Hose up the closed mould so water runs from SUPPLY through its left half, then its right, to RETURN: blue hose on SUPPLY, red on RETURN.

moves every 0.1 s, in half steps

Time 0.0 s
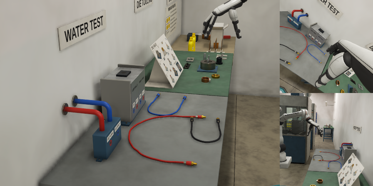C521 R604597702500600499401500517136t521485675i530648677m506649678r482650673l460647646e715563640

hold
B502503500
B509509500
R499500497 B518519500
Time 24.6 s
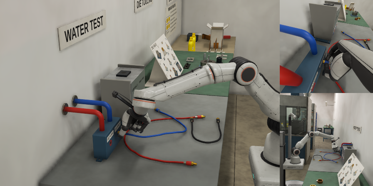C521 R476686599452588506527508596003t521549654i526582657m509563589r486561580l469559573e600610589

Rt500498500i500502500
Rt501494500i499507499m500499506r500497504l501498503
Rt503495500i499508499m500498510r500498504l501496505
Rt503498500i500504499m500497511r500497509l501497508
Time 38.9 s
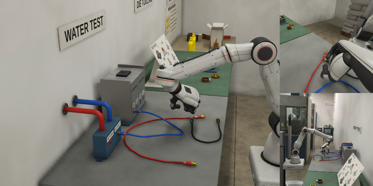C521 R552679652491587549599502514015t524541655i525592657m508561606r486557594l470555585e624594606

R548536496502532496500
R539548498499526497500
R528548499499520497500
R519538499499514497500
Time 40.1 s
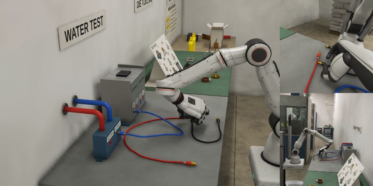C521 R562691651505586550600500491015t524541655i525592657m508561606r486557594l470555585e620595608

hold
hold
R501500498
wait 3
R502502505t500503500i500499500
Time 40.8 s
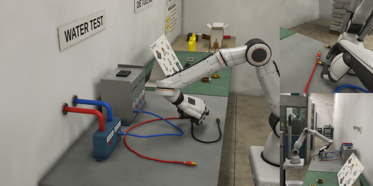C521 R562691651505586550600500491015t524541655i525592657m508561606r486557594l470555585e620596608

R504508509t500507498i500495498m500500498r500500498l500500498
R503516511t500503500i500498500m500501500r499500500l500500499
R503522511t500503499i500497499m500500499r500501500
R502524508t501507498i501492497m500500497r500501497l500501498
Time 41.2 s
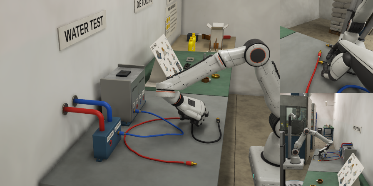C521 R563695653505586550600500491009t524546654i525590656m509562604r486557593l470555584e618596609

R504522502t500499501i500498501m500500501r500500501l500500501
R503516499i500497501
R502508501t499495502i500497502
hold
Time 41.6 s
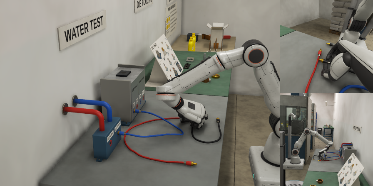C521 R563698653505586550600500490005t525547654i525585656m509561605r486557594l469555585e617597609

R499504502i500496501
Ri500496501
Ri500496501
Rt500502500i500499500
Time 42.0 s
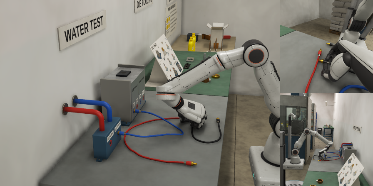C521 R563698653505586550600500491004t525546654i526581657m509561605r486557594l469555585e617597609

Rt500508498i501495497m500501498r500500498l501500498
R500502500t501514495i502490494m500500495r500500496l501501496
R500494500499496502500t501517493i502486492r500500496
R499482497501492503500t501515494m500500495r500500496l501501496
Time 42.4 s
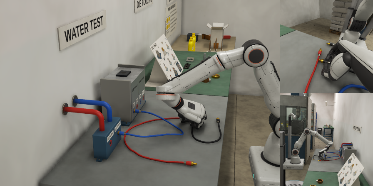C521 R562698653504587550600501492001t525549653i526581656m509562601r486557590l470556581e618597609

R495456493501482507500t502513495i503487494m500500496r500500496l501501497
R489436487500474509500t501508497i502491496m500500496r500501496l501501497
R476426478500472509500t501507498i501493497m500500496r500501496l500501497
R458432469501478507500t501509497i501491496m500500496r500501496l500501497
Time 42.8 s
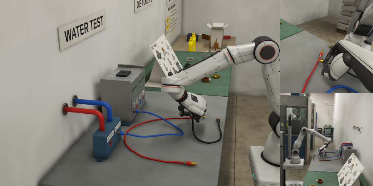C521 R558686650490586549599506509001t524549654i526581656m509562596r486558586l470558577e628592606

R442438460500486504500t501510496i501489495m500500496r500501496l500501497
R430442453499490502500t502512494i503488493m500501496r500501496l500501497
R428446453500490500500t502514494i503486492l500501497
R428448453501492503500t502515493i503485491m500502498r499502498
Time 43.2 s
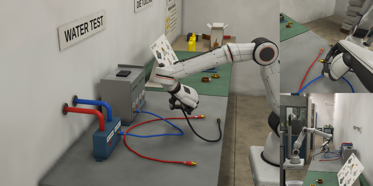C521 R544673640484587547598508518001t524549654i527581656m509563590r486558581l469559573e623594603

R427446450501492503500
R427446450501490503500m500501499r499502499
R426446452501490503500
R427448454500490504500
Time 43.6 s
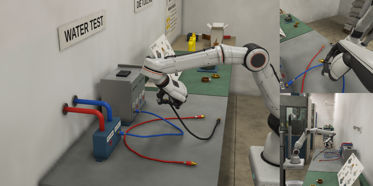C521 R530663631481586546597509524001t524550654i526580656m509564589r486560580l469559572e612599599

R425452462500484504500
R428462478499478506500
R451484508499474506500
R474508536499470506500
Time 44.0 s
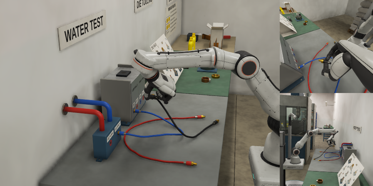C521 R514654624472586542592511537001t524550654i526580656m509564589r486560580l469559572e605605596

R491526556498466508500
R503538567497466510500
R510544575495464509500
R510548580494464508500
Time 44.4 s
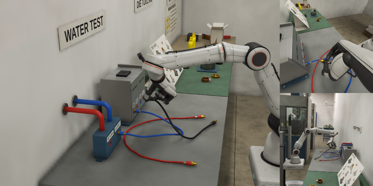C521 R512662637459585532579517559001t524550654i526580656m509564589r486560580l469559572e617597601

R510548583494464506500
R510548583494462506500
R511548581493462505500
R512548584494464503500
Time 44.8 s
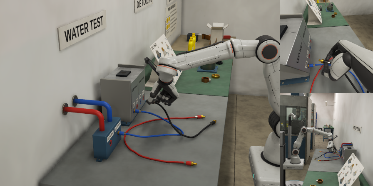C521 R512671652449585517562522576001t524550654i526580656m509564589r486560580l469559572e630591607

R507548581494464503500
R501546571493466505500
R490542558493466505500
R475534539491468504500
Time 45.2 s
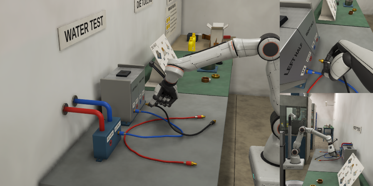C521 R511683667445583495535529589001t524550654i526580656m509564589r486560580l469559572e633591611

R469524524492476502500
R468512517495486502500
R479504509498494504500
R487500507t503513494i503487493r500501499
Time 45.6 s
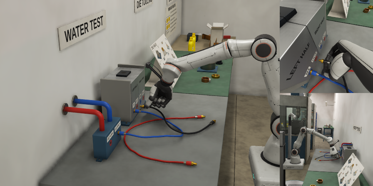C521 R504686670445582484523534591001t524550654i526580656m509564589r486561580l469559572e629592615

R498500504500500500500t503514494i503486493
R502500501500500500500t503510496i502490495m500500499
R502498501t501506498i500494497
Rt501506498
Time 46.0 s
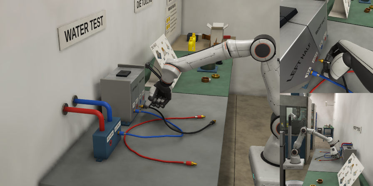C521 R504686671445582484523534591002t525549654i526581657m509564588r486561579l469559572e628593615

hold
hold
hold
R495500502499504497500
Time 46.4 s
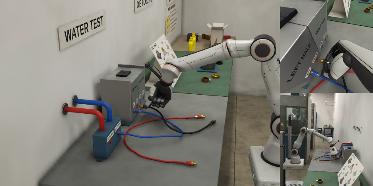C521 R504686671445582484523534591002t525549654i526581657m509564588r486561579l469559572e628593615

R487500502498506495500
R485498503
R487498502t501508497i501491496m500500501
R492498502500500500500t501510496i502490495
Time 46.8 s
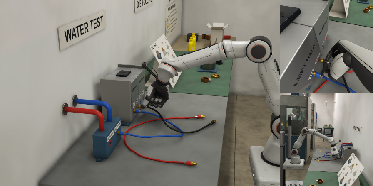C521 R501686671447583484527534590002t525549654i526581657m509564588r486561579l469559572e624594616

R495498502t501506497i501493496
hold
Rt502508497i502492496
Rt502510496i502490495
Rt502512495i502489494
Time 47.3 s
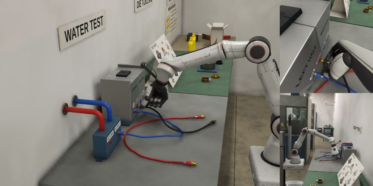C521 R500686672447583485527534590002t525549654i526581656m509564589r486561579l469559572e623595616

Rt503516493i503485492r500500501l500500501
R493496501500502500500t504526487i505476485m500499501
R488496501499504497500t505532482i507470479m500500501
R484494500
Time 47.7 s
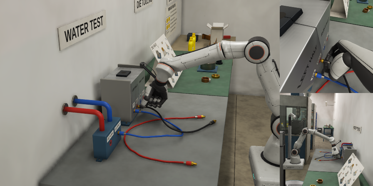C521 R499686672447584485529534590000t525551654i526581656m509563590r486561580l468559573e622595616

R481496501500502500500t506532482i507469479m500500499r500500499
R480494503m500500499l501500499
R478494502
R477496501500498500500t507531482
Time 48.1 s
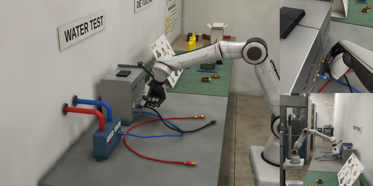C521 R497686672447584486530534589000t522551653i526581656m509564589r486561580l469559572e620596617

R477496501
R481494501
hold
hold
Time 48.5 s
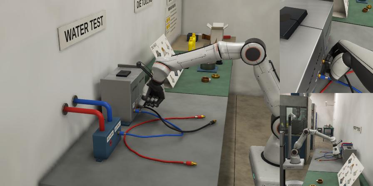C521 R496686672447584486531534589000t520552653i526581656m509564589r486561580l469559572e619597617

R496496500
R506498497
R508500498
hold
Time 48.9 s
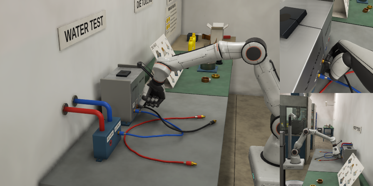C521 R497686672447584486529534589000t522551654i526581656m509564589r486561580l469559572e620596617

hold
Rt505524487i505475485
Rt502509496i502491496
Rt500499500i499500500
Rt500499500i499501500
R504500497t500498500i500502500
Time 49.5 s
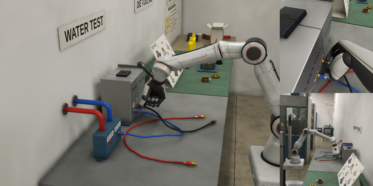C521 R497686672448584485529534589003t522549654i525583657m509564589r486561580l469559572e620596617

Ri500502499
Rt500495499i499506499m500499503r500499502l500499502
Rt501494500i499506499m500499508r500496505
Rt502496500m500497510r500497509l501497507
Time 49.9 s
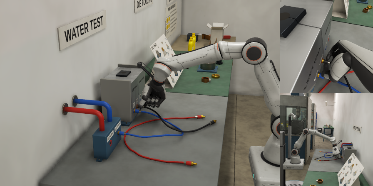C521 R497686672448584485529534589011t523544654i525589656m509562595r486558583l469558574e620596617

Rt502500501i500501500m500499510r500500506l501498504
Rm500500508r500500504l501498507
R504494500m500500503r500500503l501499506
R509490500m500501503
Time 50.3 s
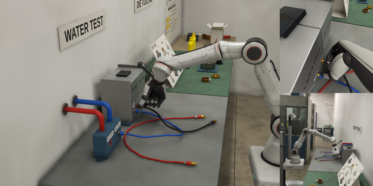C521 R498686672447584485529534589010t524544655i525589656m509561603r486557590l470555583e620596617

R519478503r500500503
R531466505500502500500r500500503l500500501
R548458507501508498500l500500501
R563458509503516499500t500496500i499503500
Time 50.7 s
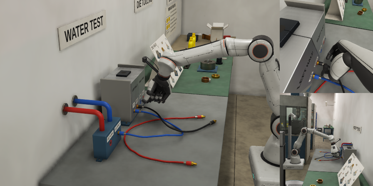C521 R505679673447584488533533588010t524544655i525589656m509562605r486557593l470555584e626593615

R569472507504526497500
R565490505505534496500t500497500
R562500506505538496500
R562500506505538496500
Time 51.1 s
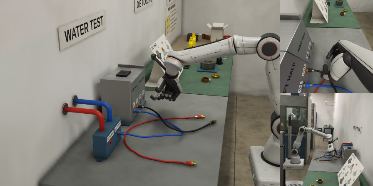C521 R519676676447585504554530579015t524541655i524592656m509562605r486557593l470555585e634591612

R561500505505538496500
R559502504505538496500
R558502506504538493500
R560500507504538493500
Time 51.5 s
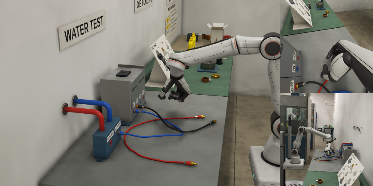C521 R532676678453586521574526562015t524541655i524592656m509562605r486557593l470555585e636590611

R558502506504538493500
R558502506501538494500
R557502508501540494500
R559502509502540492500
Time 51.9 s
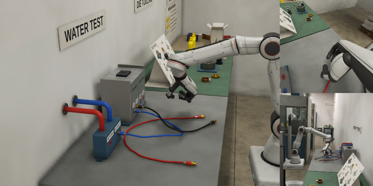C521 R545677680464587534590522539015t524541655i524592656m509562605r486557593l470555585e636590611

R559502509502538492500
R557502508501538494500
R556502509501538494500
R556502509499538493500
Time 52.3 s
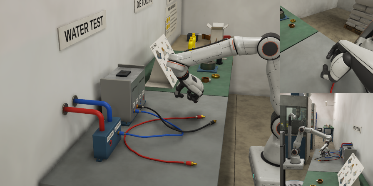C521 R557677682477588542597518516015t524541655i524592656m509562605r486557593l470555585e634590612

R556502509499538493500
R555502511499538493500
R558502510500540491500
R555500511498538492500
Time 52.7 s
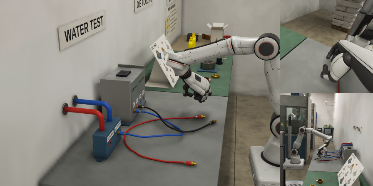C521 R570677685493589546598513489015t524541655i524592656m509562605r486557593l470555585e633591615

R555502511498538492500
R557502512499538493500
R557502512498538495500
R556500514497536494500
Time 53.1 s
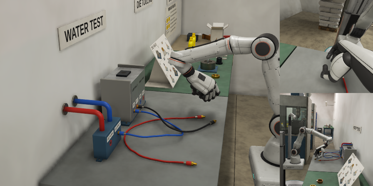C521 R584677687512589543590509458015t524541655i524592656m509562605r486557593l470555585e631592619

R558500515497538494500
R556502514497538494500
R559502513497538494500
R559500513496536495500
